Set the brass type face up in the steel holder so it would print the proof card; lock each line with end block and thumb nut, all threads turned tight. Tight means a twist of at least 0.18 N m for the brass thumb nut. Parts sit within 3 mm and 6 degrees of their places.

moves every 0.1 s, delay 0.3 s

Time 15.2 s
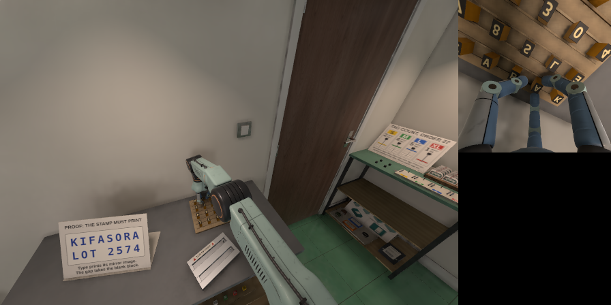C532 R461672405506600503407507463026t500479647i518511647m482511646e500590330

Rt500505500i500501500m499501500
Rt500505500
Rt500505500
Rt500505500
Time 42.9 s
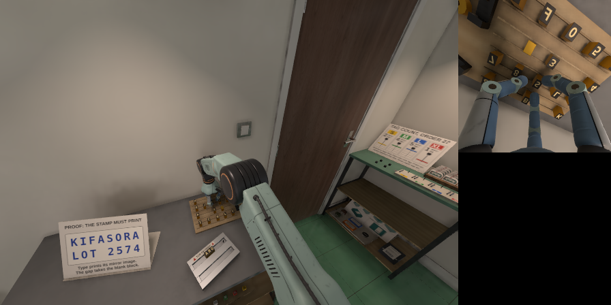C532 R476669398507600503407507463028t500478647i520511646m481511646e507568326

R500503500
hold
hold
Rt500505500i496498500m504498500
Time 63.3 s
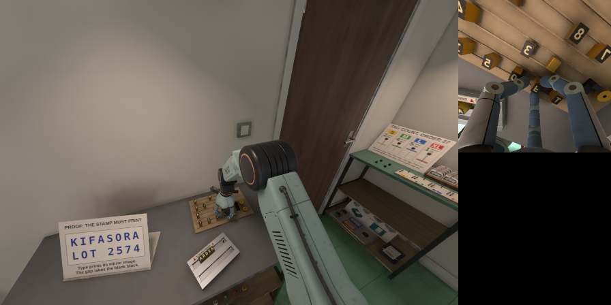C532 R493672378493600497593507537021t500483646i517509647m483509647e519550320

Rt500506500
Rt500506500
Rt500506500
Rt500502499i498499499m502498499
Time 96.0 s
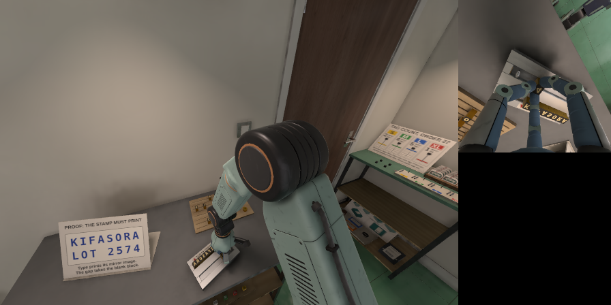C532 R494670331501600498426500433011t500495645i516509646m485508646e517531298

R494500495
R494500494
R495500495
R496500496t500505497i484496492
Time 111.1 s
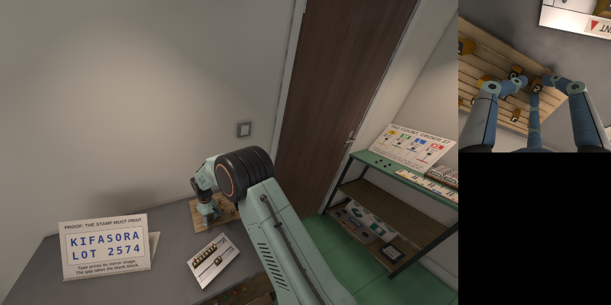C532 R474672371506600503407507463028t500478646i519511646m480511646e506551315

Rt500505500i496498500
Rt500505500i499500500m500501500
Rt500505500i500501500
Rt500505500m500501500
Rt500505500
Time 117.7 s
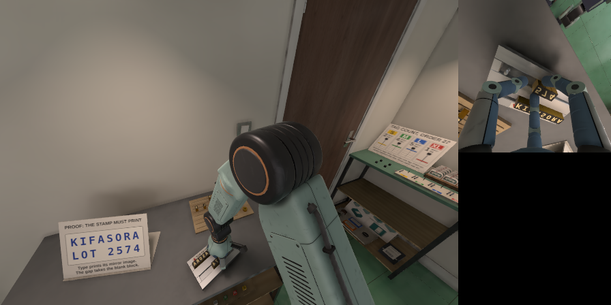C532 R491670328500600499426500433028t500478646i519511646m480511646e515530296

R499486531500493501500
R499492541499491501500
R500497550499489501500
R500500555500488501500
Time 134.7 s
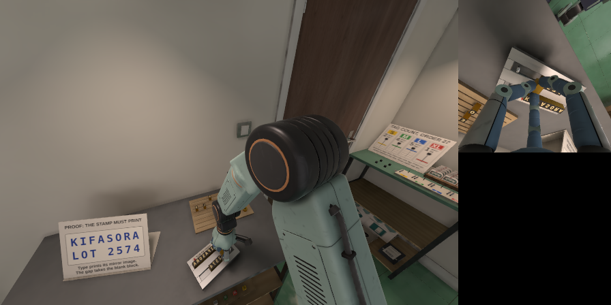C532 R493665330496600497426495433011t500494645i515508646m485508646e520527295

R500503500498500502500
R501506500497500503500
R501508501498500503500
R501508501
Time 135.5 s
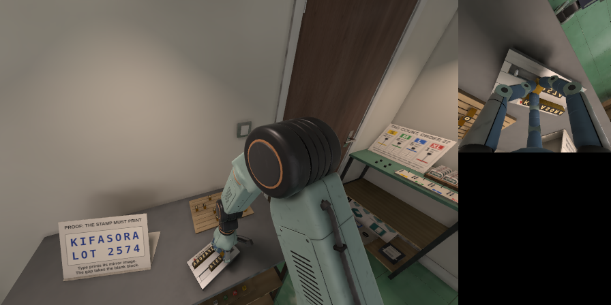C532 R494669330492600494426490433011t500494645i515508646m485508646e520530298

R498503498
R496501496t500505498i485496493m515496493
R494500494
R494500494
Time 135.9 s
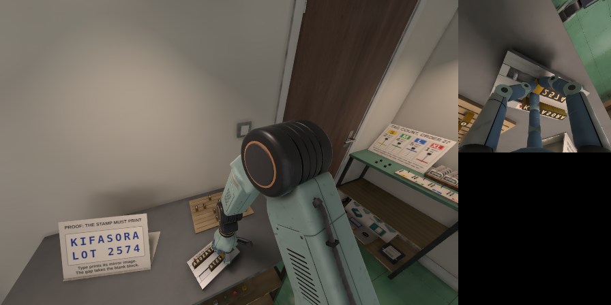C532 R494671330492600494426490434011t500494645i515508646m485509646e519531300

R495500495
R496500496
hold
hold
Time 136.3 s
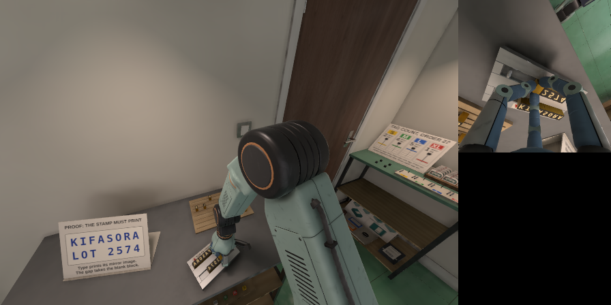C532 R491671328492600494426490433011t500494645i515508646m485509646e517531299

Rt500504498i484496493m516496493
hold
Rt500503498i488497494m512497494
Rt500501499i496499498m504499498
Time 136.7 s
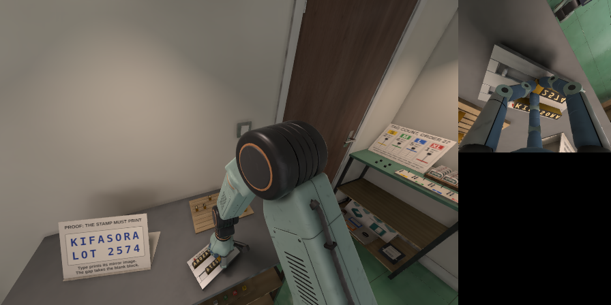C532 R490671327492600494426490433011t500494645i515508646m485509646e517531299

Rt500499500i501500500m499500500
Rt500497500i503501500m498501500
Rt500495500i504502500m496502500
Rt500486501i507505500m493505500
Ri504503500
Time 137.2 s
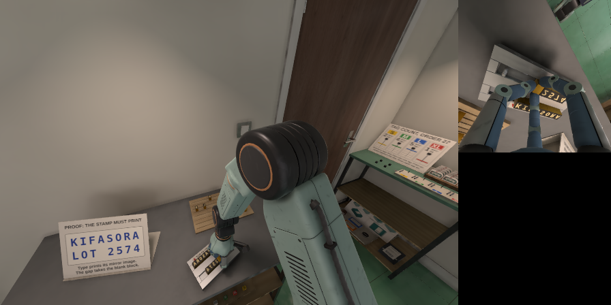C532 R491671327492600494426490434014t500493645i517509646m483509646e517531299

Rt500491501i499500501m499501501
Rm503498500
Ri497499500m504498500
hold
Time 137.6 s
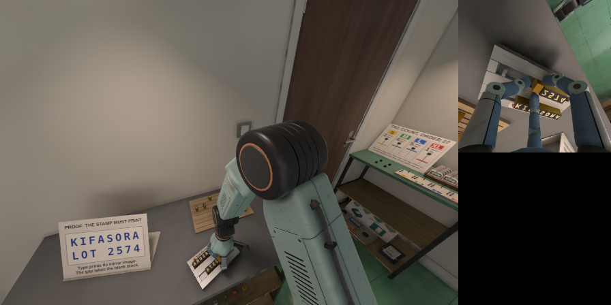C532 R491671327492600494426490434032t500480646i522512646m477513646e517531299

hold
R500495501
R501490502500501500500
R502485508500502499500
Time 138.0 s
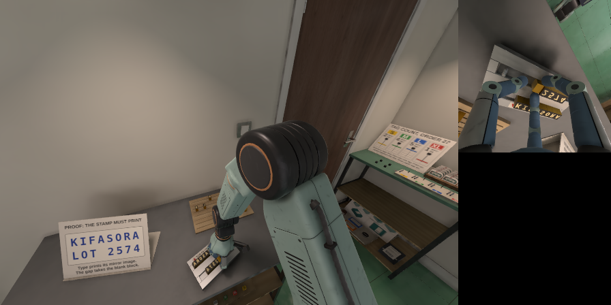C532 R491671327492600494426490433028t500478647i519511646m481511646e517531299

R504483515500503499500
R506486526501504498500
R509492536501506497500
R511497544501508496500
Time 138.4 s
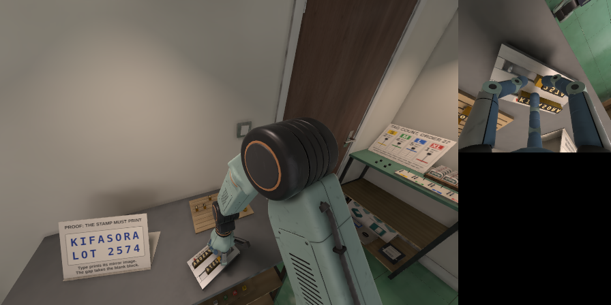C532 R491666331493600494424491436028t500478647i519511646m481511646e520528296

R511499547502509496500
R512500549503509496500
R512501549503509496500
R512502549503509496500
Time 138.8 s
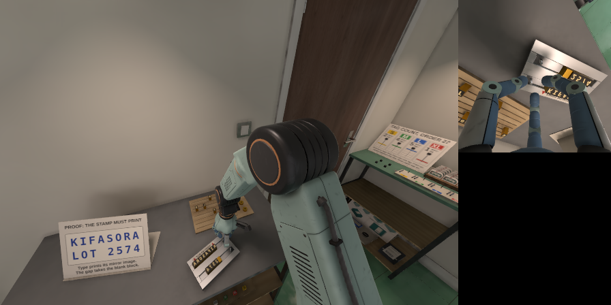C532 R497663351498600497416496446028t500478647i519511646m481511646e521532302

R512504548503509496500
R511506544503508496500
R510507539503507497500
R507506528502505498500
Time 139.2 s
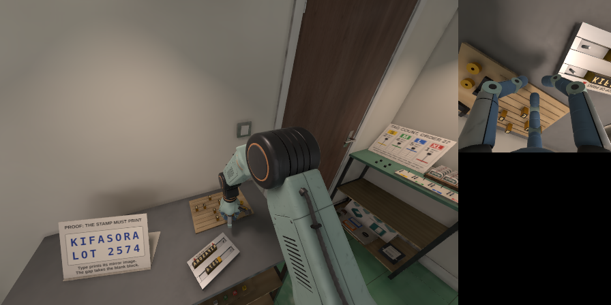C532 R502665372503600500410503457028t500478647i519511646m481511646e522540312

R505506518502503498500
R502504509501501499500
hold
hold
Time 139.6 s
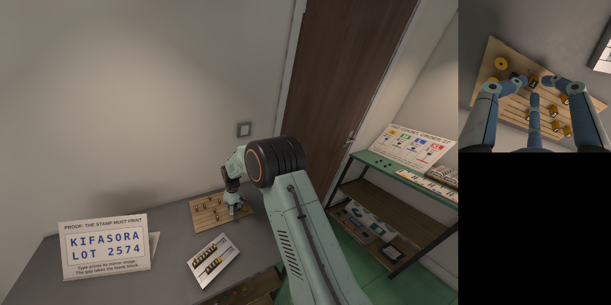C532 R505667383507600502407507463028t500478647i519511646m481511646e522547319

hold
hold
R500502500
R500504499
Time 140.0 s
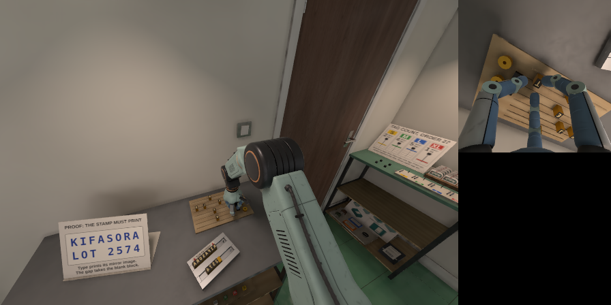C532 R505667383506600502407507463028t500478647i519511646m481511646e522548319

R500507499500499500500
R500509499
R500508500
R500505501
hold
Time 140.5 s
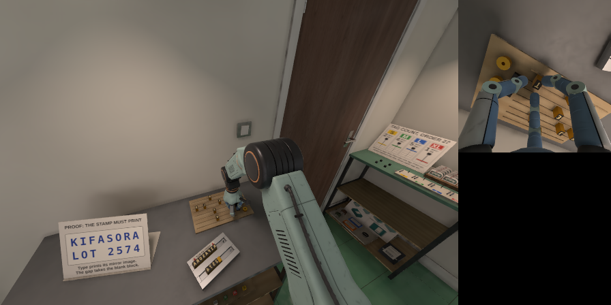C532 R505670383506600502408507462028t500478647i519511646m481511646e522549320

R500501500
hold
hold
Rt500505500i496498500m504498500
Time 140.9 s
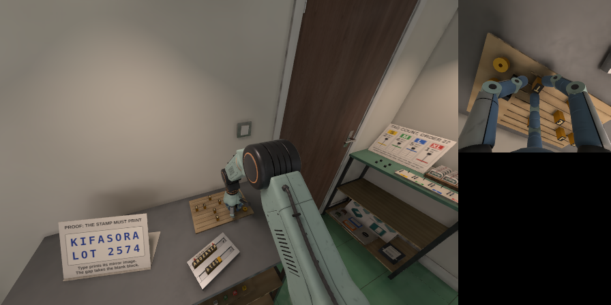C532 R505672383506600503408507462028t500478647i519511646m481511646e521550321

hold
Rt500505500i496498500m504498500
Rt500505500i500500499m500499500
Rt500505500i500501500m499500500
Rt500505500m500501500
Rt500505500
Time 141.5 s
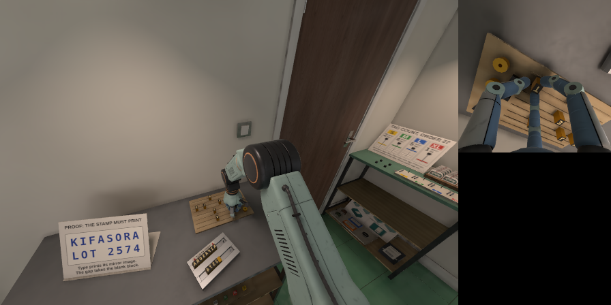C532 R505672383506600503408507462020t500484647i517509647m483509647e521550321

Rt500505500
Rt500505500i500499500
Ri499499500m501499500
Rt500503498i493496497m507496497
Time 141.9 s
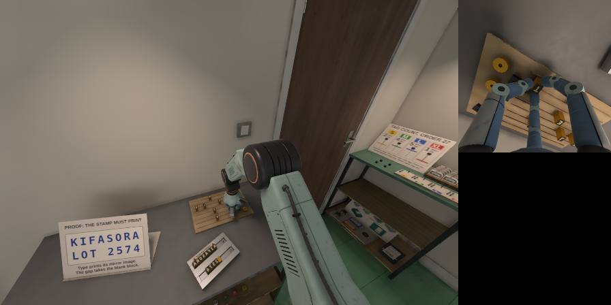C532 R505672383506600503408507462017t500490647i517510647m483510647e521550321

Rt500506495i488493494m512493494
R500499500t500509494i486492492m514492492
R500494500i487493493m513493493
R500488499
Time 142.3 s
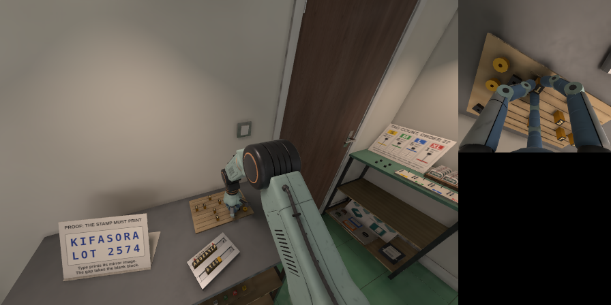C532 R505672383506600503408507462013t500494646i516509647m484509647e521550321

R499483497
R498481492500499500500
R497485483499497501500
R495491473499495501500
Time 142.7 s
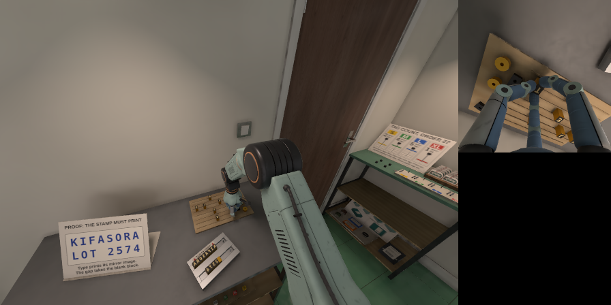C532 R505668383506600503408507462011t500494645i516508646m485508646e522547319

R492495463499493501500
R490498455499491501500
R490500450499490502500
R490500450498490502500
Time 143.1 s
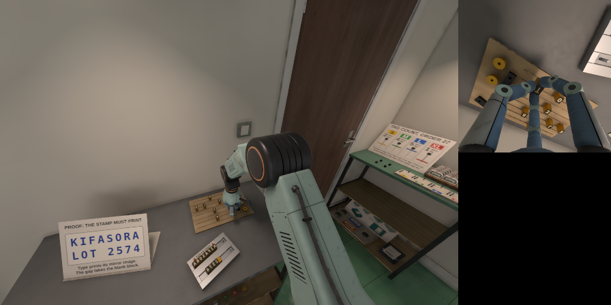C532 R503663374505600502410506457011t500494645i516508646m485508646e522539311

R489501449498491502500
R489502451499491502500
R490503454499491502500
R492503459498492502500
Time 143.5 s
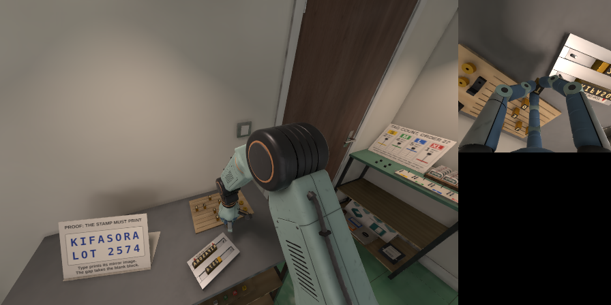C532 R499663353502600502417503445011t500494645i516508646m485508646e521531301

R494503470498495501500
R496503481499497500500
R498502491
R499501497499499501500
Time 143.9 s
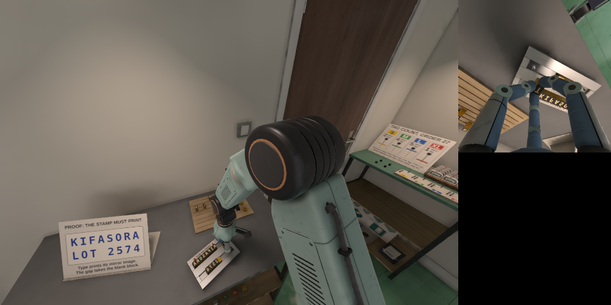C532 R494664334500600501424500435011t500494645i516508646m485508646e520527294

R500500499
R500500500500500500500
hold
hold
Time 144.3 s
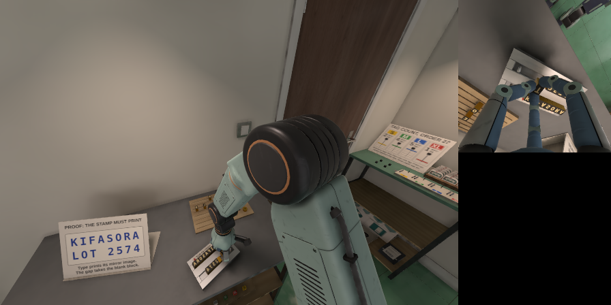C532 R494665330499600500426499433011t500494645i516508646m485508646e520527294

hold
R500502500500500499500t500507497m513494494
R500505500
R500508500500500499500
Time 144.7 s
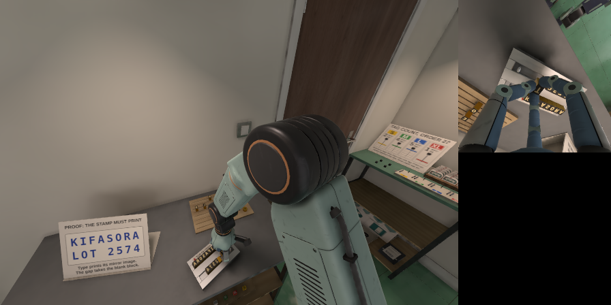C532 R493665330499600500425500433011t500494645i516508646m485508646e519527294

R500510500
R500509501
R500508501
R500506500
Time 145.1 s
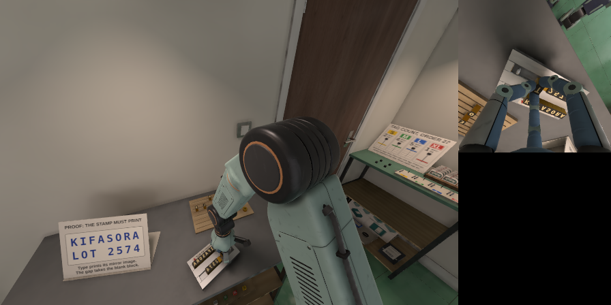C532 R494668330501600500425501433011t500494646i516508646m485508646e518529296

R500505499
R498503498
R496501497
R495500495
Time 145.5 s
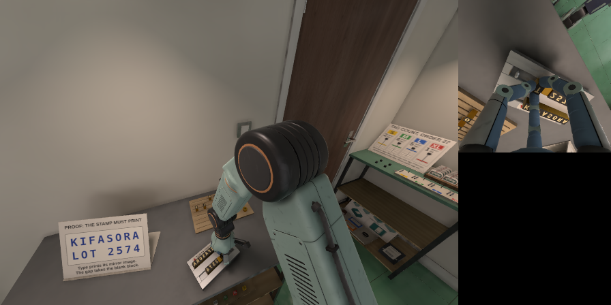C532 R493671330501600500425501433011t500494646i516508646m485508646e516531298

R494500494
R495500495
R496500496
hold
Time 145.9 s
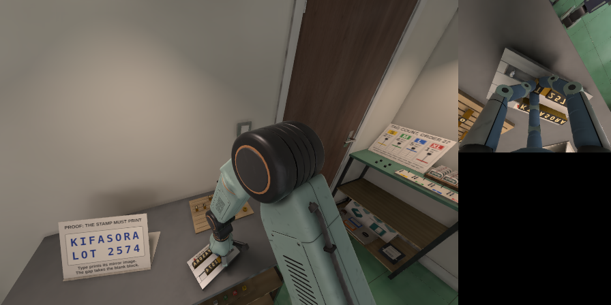C532 R491671328501600500425501433011t500494646i516508646m485508646e515531297

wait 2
Rt500504498i493497497m507497497
Rt500499500i499500500m501500500
Rt500498500i502501500m498501500
Rt500496500i503502500m497502500
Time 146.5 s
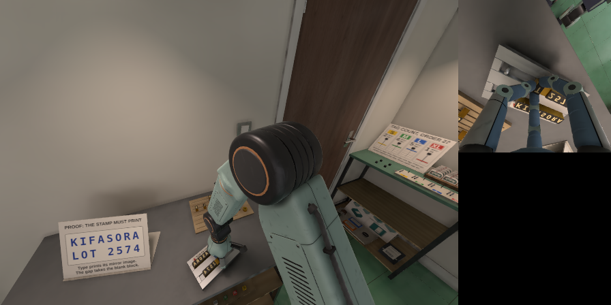C532 R490671328501600500425501433013t500493646i517508646m484509647e515531297

Rt500486500i507504500m493504500
Rt500486500i506505500m493505500
Ri502502500m497502500
Ri497499500m503499500
Rt500499501
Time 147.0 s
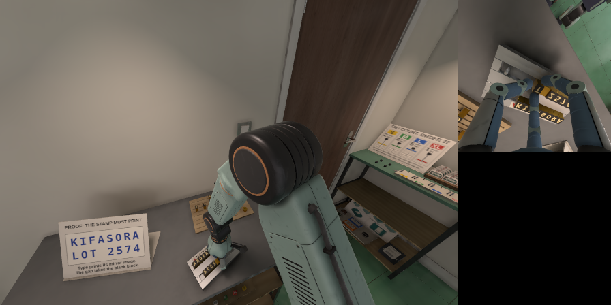C532 R490671327501600500425500433032t500480646i523512646m477513646e515531297

hold
hold
hold
hold
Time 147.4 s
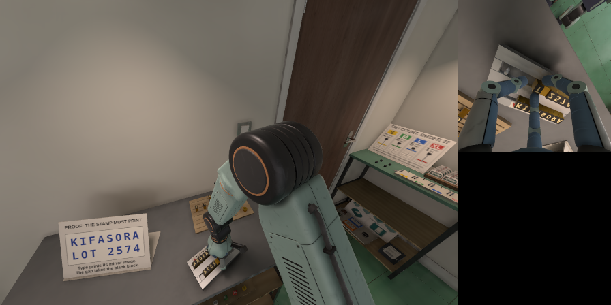C532 R490671328501600500425500433028t500478647i519511646m481511646e515531297

R500495500
R500490502500501499500
R499485508500502499500
R498484516500503500500
R497487527500506499500
R496492538501508499500
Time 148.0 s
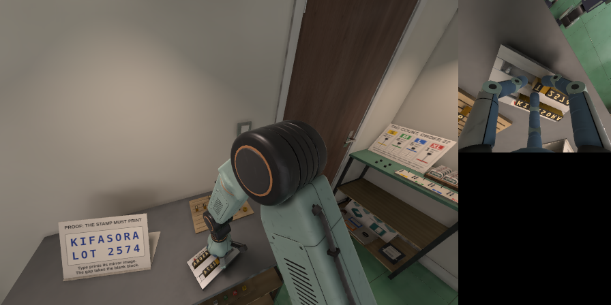C532 R490668328502600500425501434028t500478647i519511646m481511646e516529295

R494497546501509499500
R494500550501510498500
R494502552502511498500
R494504552502511498500
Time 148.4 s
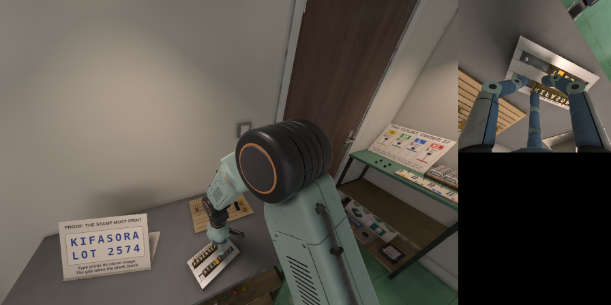C532 R489663341502600500419502441028t500478647i519511646m481511646e516532299

R495506548502511499500
R495507542502509499500
R497507530502506499500
R498506519502504500500
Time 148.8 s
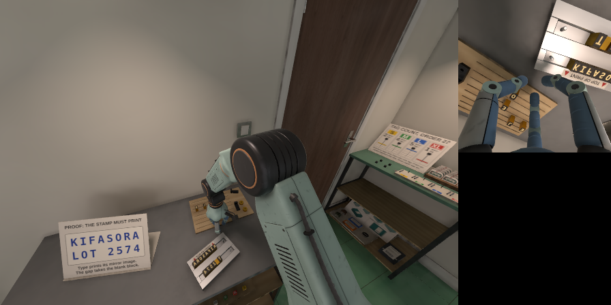C532 R487664364506600501411505455028t500478647i519511646m481511646e514542310

R499504509501502500500
R499501504
hold
hold
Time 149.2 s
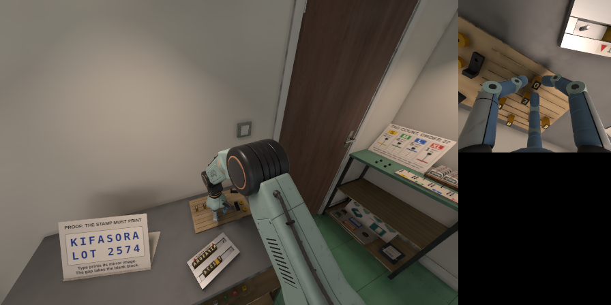C532 R486667376506600502407507464028t500478647i519511646m481511646e512548315

hold
R500503499
R499505498500499500500
R499507499500498500500
R500508500
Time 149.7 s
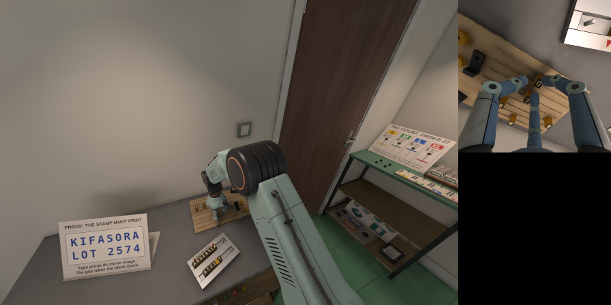C532 R485667376507600502407507463028t500478647i519511646m481511646e512548316

R500508500
R500506500
hold
R500501500
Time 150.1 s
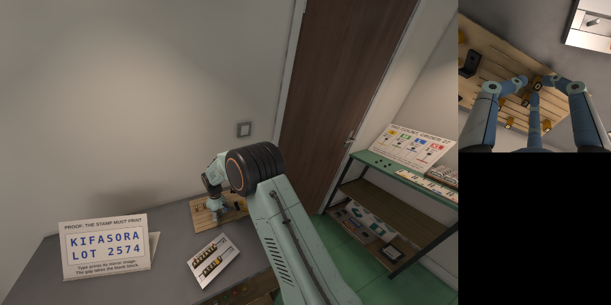C532 R485671375507600503408507462028t500478647i519511646m481511646e511550317

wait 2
Rt500506500i496498500m504498500
hold
Rt500506500i496498500m504498500
Rt500506500i500501500m500500499
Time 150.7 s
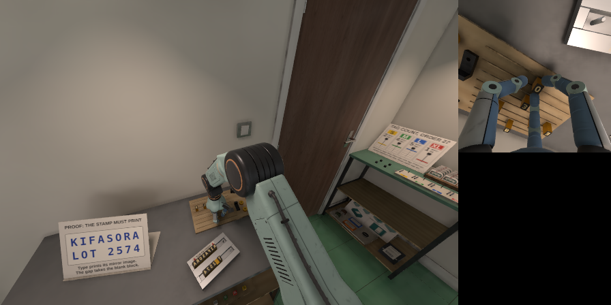C532 R485672375507600503408507462026t500479647i519510646m482511646e511550317

Rt500506500i500501500m500501500
Rt500506500m500501500
Rt500506500
Rt500506500
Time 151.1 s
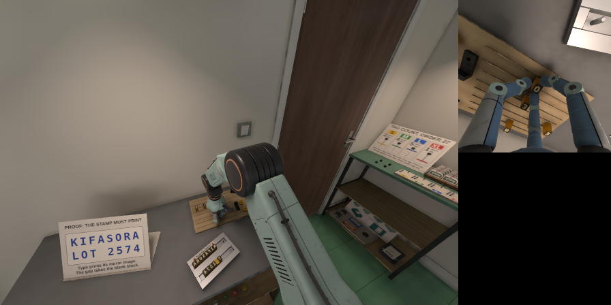C532 R485672375507600503408507462018t500488647i517510647m483510647e511550317

Rt500502499i497499499m503498499
Rt500504496i492495496m508495496
Rt500507494i487492493m513492493
Rt500509495i486492493m514493493
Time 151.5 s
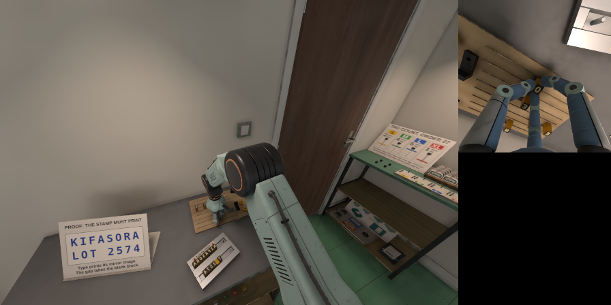C532 R485672375507600503408507462015t500493647i517510647m483510647e511550317

R500497500t500508496
R500492500i487494494
R500485498
R501480494500499500500
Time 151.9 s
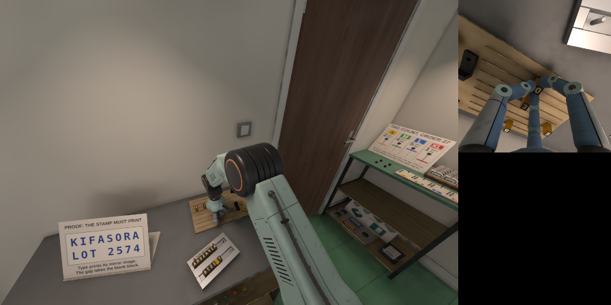C532 R485671375507600503408507462011t500494645i515508646m484508646e511550317

R503481486500497501500
R505487476499495501500
R507493465499492501500
R508497456499490502500
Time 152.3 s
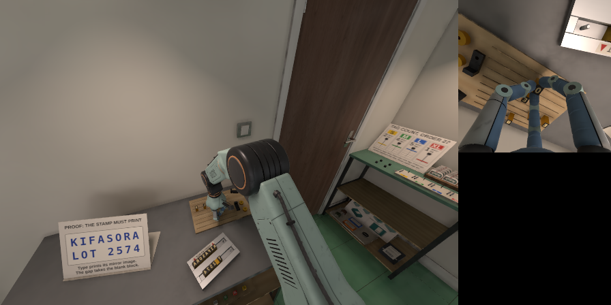C532 R486664371506600503409506459011t500494645i515508646m484508646e513544313

R510499449498489502500
R511501446498489502500
R510503449498489502500
R509503454498490502500
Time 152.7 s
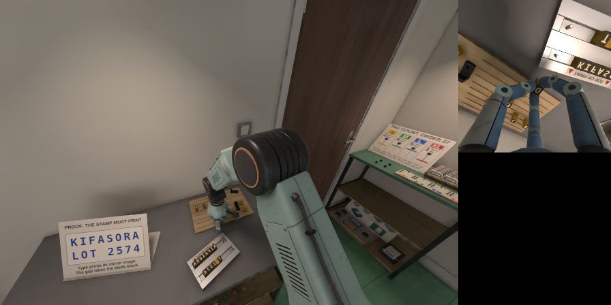C532 R489663354503600502415504448011t500494645i515508646m484508646e517534303

R507503462499492502500
R505503474499495501500
R503503486499497500500
R501502494499498500500
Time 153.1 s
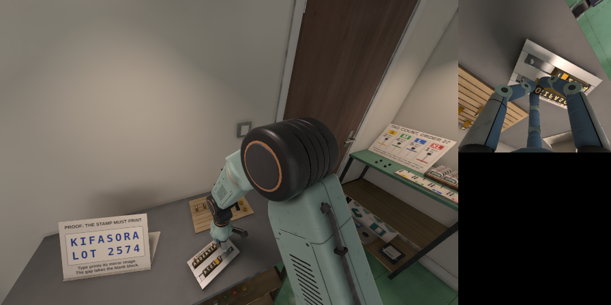C532 R493664333499600501424500435011t500494645i515508646m484508646e519528295

Rt500507496i486494493m514495493
hold
hold
hold
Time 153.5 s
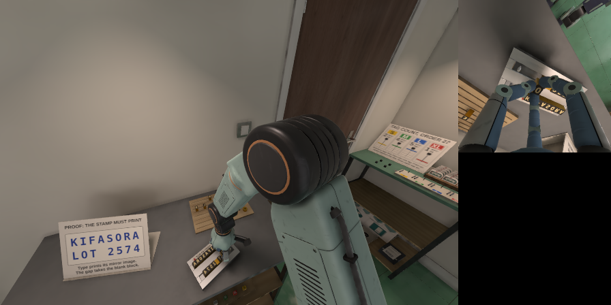C532 R493665330499600500426500433011t500494645i515508646m484508646e519527293

R501502500499500500500
R501506500498500499500
R500509500
R500510500t500506497i486495493
R500509500
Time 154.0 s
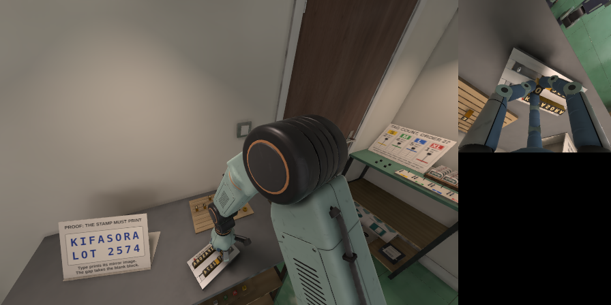C532 R494665330500600499426499433011t500494645i515508646m485509646e519528295

R500508500
R500506500
R500505500
R498503498
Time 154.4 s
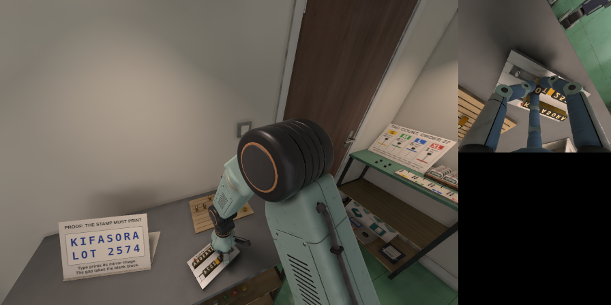C532 R494670330500600498426499433011t500494645i515508646m485509646e517530297

R496502496
R494501495
R494500494
R495500495
